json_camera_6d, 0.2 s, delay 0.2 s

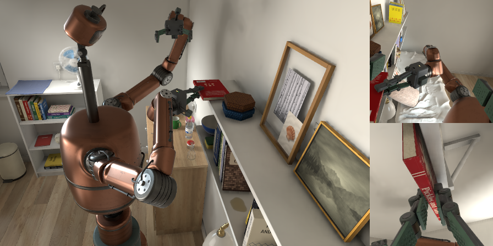R 67 -149 1211, 66 -38 65, -4 85 53, 14. L -55 -391 1223, 0 66 -75, -100 1 1, 138. Camera 802, 3 -85 -53
{"right": {"position": [0.067, -0.149, 1.211], "rotation": [0.751, 0.371, -0.546, -0.035, 0.849, 0.528], "gripper": 0.014}, "left": {"position": [-0.055, -0.391, 1.223], "rotation": [-0.016, -0.747, -0.664, -1.000, 0.009, 0.014], "gripper": 0.138}}

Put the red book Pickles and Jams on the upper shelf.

{"right": {"position": [0.067, -0.144, 1.214], "rotation": [0.751, 0.371, -0.546, -0.031, 0.846, 0.532], "gripper": 0.034}, "left": {"position": [-0.055, -0.391, 1.223], "rotation": [-0.016, -0.748, -0.664, -1.000, 0.009, 0.014], "gripper": 0.138}}
